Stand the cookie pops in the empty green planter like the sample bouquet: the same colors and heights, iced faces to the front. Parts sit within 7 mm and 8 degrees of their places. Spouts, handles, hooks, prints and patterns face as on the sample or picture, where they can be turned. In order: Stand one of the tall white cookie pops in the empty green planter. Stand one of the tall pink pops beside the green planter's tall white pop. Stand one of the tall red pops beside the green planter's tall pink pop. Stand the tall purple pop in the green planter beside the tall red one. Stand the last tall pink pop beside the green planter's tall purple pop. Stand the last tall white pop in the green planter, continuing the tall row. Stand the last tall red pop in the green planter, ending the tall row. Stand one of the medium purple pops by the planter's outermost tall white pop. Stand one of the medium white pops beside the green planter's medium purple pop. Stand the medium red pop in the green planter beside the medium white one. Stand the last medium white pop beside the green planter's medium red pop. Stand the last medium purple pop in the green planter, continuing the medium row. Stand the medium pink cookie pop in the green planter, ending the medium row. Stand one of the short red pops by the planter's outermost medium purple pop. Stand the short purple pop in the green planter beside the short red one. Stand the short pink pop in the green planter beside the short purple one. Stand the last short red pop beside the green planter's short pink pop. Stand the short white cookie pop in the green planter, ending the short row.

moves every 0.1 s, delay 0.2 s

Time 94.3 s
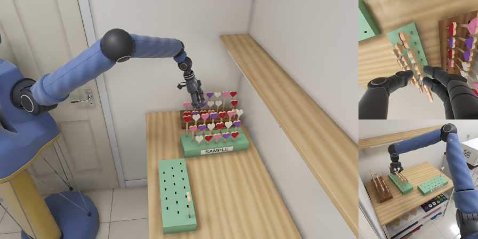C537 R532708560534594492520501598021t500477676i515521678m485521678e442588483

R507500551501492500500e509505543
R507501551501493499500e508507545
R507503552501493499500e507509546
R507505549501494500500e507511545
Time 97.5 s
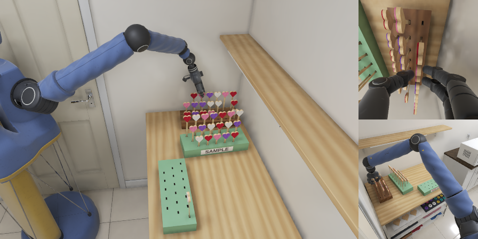C537 R540726618535594502493501600016t500480676i515519678m485519678e451600532

Rt500504500i500496500m500496500
Rt500499500i500501500m500501500
Rt500503499i500498499m500498499
R498498500t500506497i500496498m500496498
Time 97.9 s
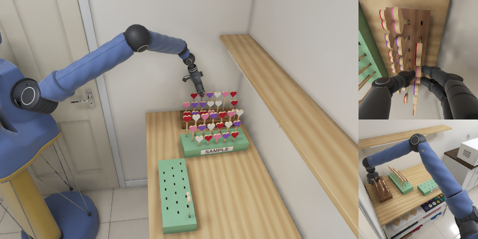C537 R539726619535594502493500600011t500483677i515516678m485516678e451601532

Rt500509497i500494498m500494498
Ri500494498
R498497500m500494498
Ri500493498
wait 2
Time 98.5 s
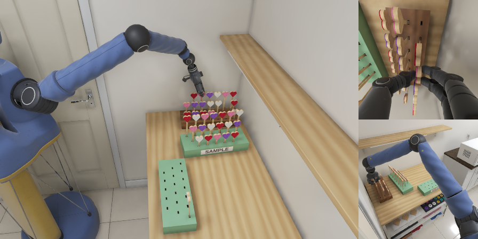C537 R539726619535594502493500600008t500485676i515515678m485515678e451601532

R498494500
R498489500
R498483499
R498479499
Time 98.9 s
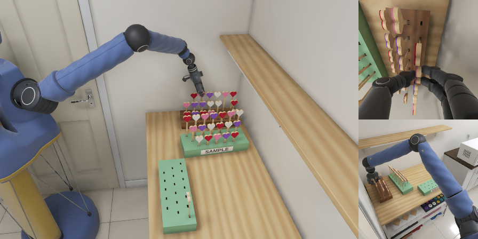C537 R539726619535594502493500600008t500485676i515515678m485515677e451600532

R499472500
R499466500
R498459499500501500500
R497453498500502500500e495491499
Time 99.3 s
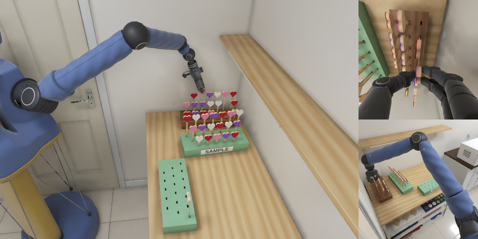C537 R539717619535594502493500600008t500485676i515515678m485515677e449597531

R497449495500503500500e497494497
R497448491499505500500e494491498
R495449485499506500500e491486497
R493451479499505500500e489483492
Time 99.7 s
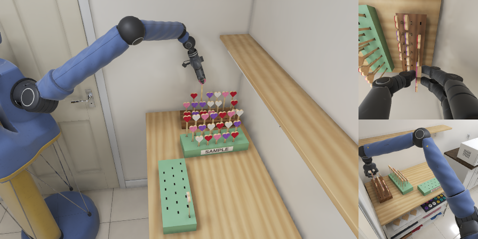C537 R539700619535594502494500600008t500485676i515515678m485515677e446590528

R491458470500506500500
R490466461500507500500
R489476454499507500500
R489483450499508500500e492490469
